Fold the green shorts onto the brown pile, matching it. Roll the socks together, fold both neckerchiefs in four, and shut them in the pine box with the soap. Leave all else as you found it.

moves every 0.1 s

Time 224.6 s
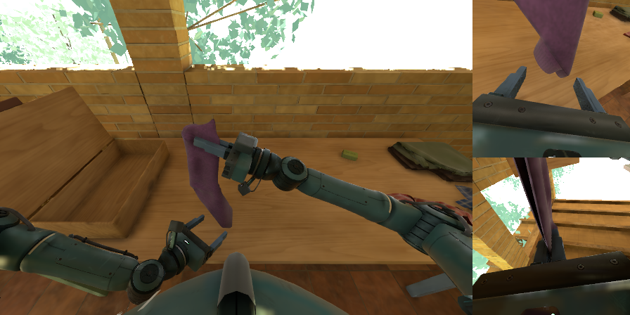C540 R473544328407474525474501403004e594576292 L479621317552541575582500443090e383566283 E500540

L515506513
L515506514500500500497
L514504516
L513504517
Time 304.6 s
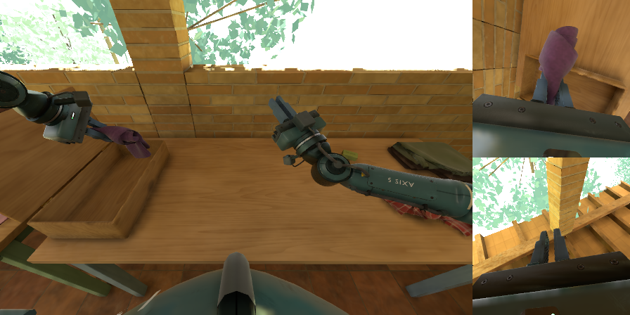C540 R521534359458463583410508457011e614555284 L402561355519581556500557418013e364533256 E500540

R516522522467501533500e498495505
R518525520467503533500e498496504
R519528517467506532500e498495504
R521530513468509532500e501494502
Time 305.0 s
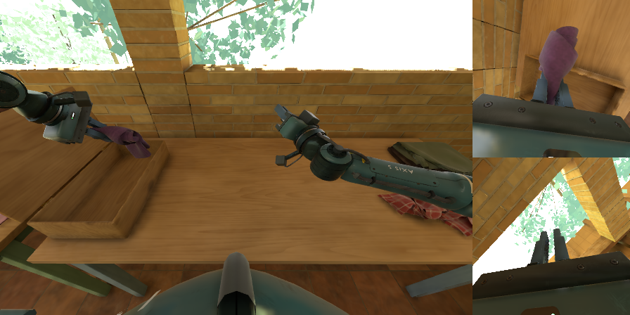C540 R529544368473490596421446472011e613553285 L402561355519581556500557418013e364533256 E500540

R522531509469511532500e500493502
R524532505470513530500e500492501
R524532501471515529500e501492500
R523530496472517528500e501492500
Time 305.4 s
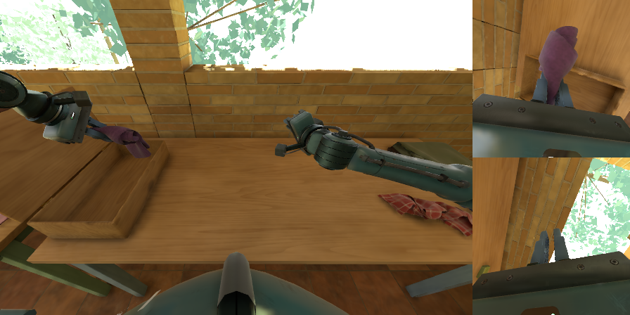C540 R539558371487524596453413516011e614550285 L402561355519581556500557418013e364533256 E500540

R521530491473518526500e502493499
R519528486474519524500e502493499
R517525482474519523500e502494498
R514522479475519521500e501493499
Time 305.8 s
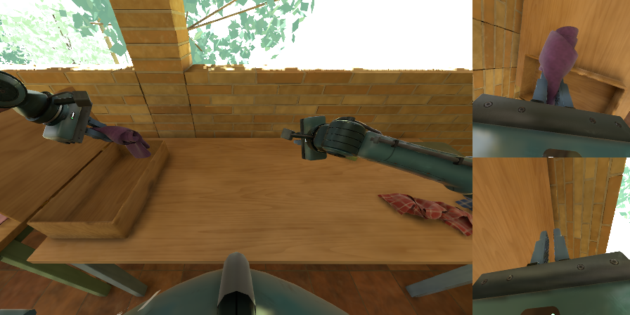C540 R547570365497557582496418557011e615547285 L402561355519581556500557418013e364533256 E500540

R510519477476519519500e502493499
R508516475477518517500e501495499
R506512473479517515500e503494497
R504510472480516513500e502494498
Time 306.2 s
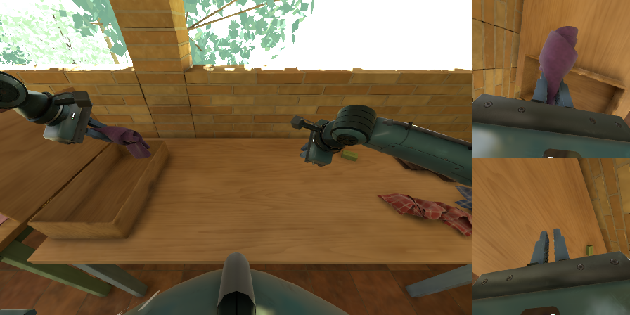C540 R551577355497581559533445577011e616545284 L402561355519581556500557418013e364533256 E500540

R502507473481515511500e503495498
R500504474482514510500e500495500
R500502475483512509500e502496498
R499501476485511508500e503496497
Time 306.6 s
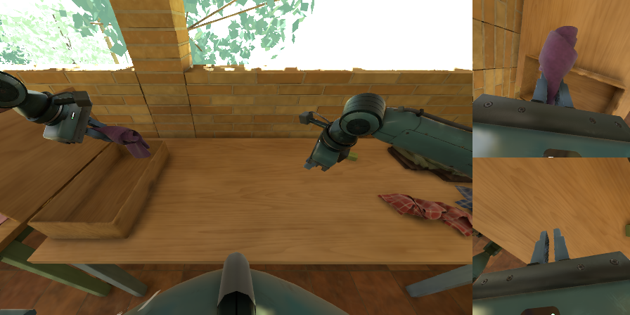C540 R551579343494593536556473578011e617542283 L402561355519581556500557418013e364533256 E500540

R499500478486509506500 Le500498499
R499498481488508505500
R499497484490507504500
R499498486491506503500
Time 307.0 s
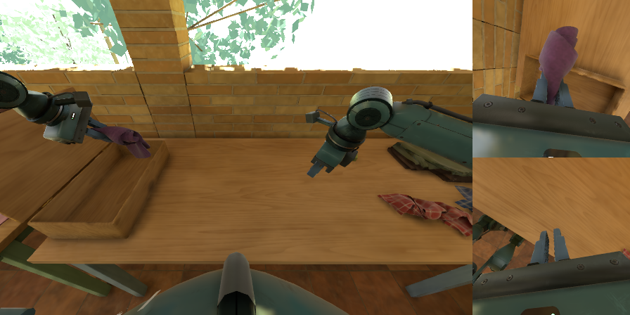C540 R551578335490597520567492574011e617541282 L402561355519581556500557418013e364532256 E500540

R499497489493504502500
R499498492495503502500
R500499495497502501500
R500500498
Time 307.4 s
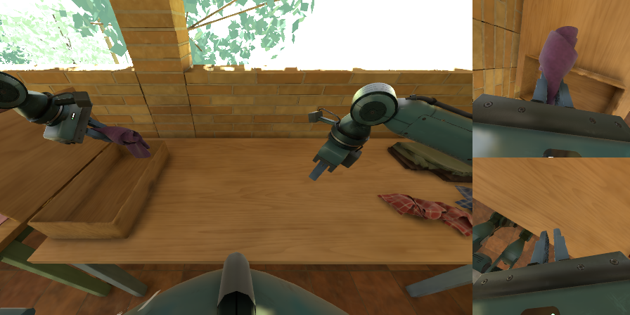C540 R550578331488598513571500571011e618541282 L402561355519581556500557418013e364532256 E500540

hold
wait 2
L500500500
R500504500e500505500 L500505500e500505499
R500512500e500512500 L500512500e500513499
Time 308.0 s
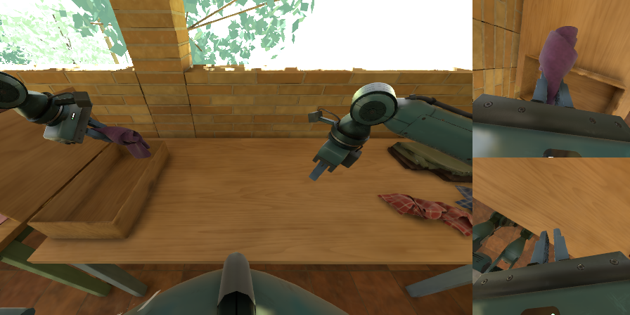C540 R550577331488598513571500571011e617541282 L402561355519581556500557418013e364532256 E500540

R500520500e500520500 L500520500e500521500
R500525500e500524500 L500524501e500524499
R500528500e500526499 L500528500e500524499
R500526500e500524499 L500526500e500523499
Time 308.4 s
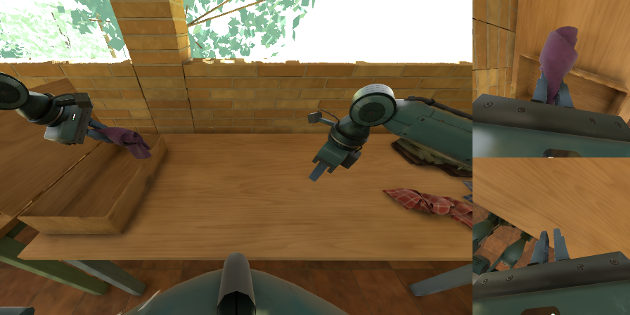C540 R550579331488598513571500571011e617541282 L402562355519581556500557418013e364532256 E500540

R500522500e500521500 L500522500e500522499
R500519500e500520500 L500518500e500521500
R500515500e500519501 L500514500e500520500
R500507500 L500507500e500512500
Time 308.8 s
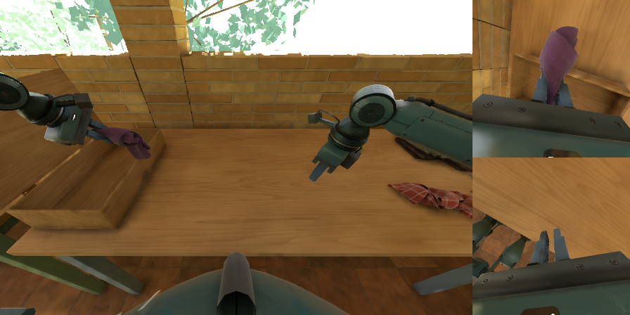C540 R550578331488598513571500571011e617541282 L402562355519581556500557418013e364532256 E500540

hold
hold
hold
hold
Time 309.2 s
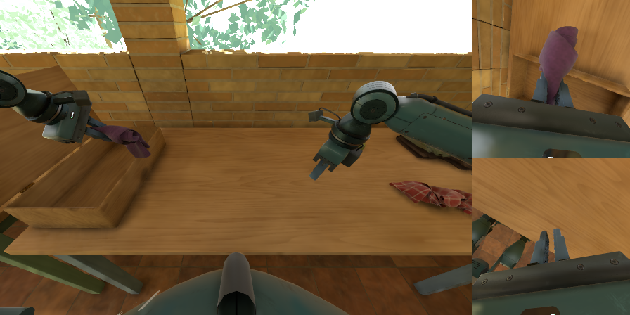C540 R550577331488598513571500571011e617540282 L402561355519581556500557418013e364532256 E500540

hold
B503503500
B509510500
B518518500
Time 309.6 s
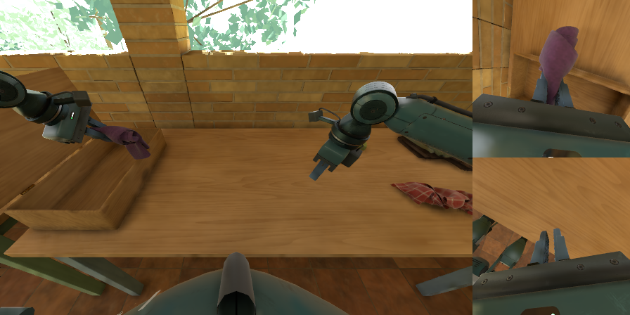C540 R550577331488598513571500571011e618540282 L402560355519581556500557418013e364532255 E500540

B525525499
R499501501 B529529499
B529530500
B526528500
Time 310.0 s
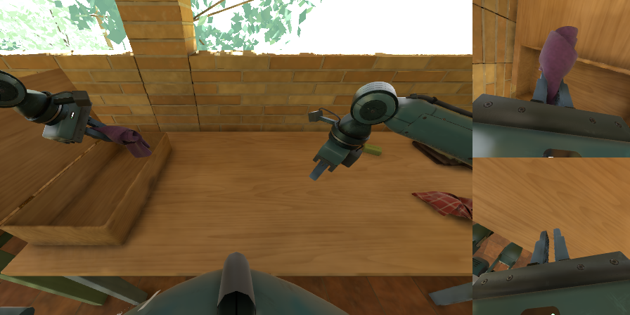C540 R550577331488598513571500571011e619540280 L402561355519581556500557418013e366532254 E500540

B521522500
B514514499
hold
hold
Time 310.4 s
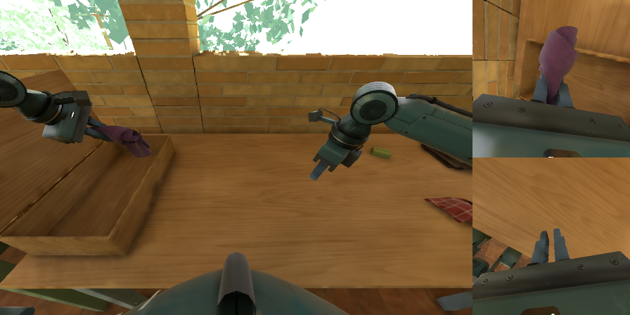C540 R551577331488599512571500571011e617540282 L402561355519581556500557418013e364532256 E500540

hold
hold
hold
hold
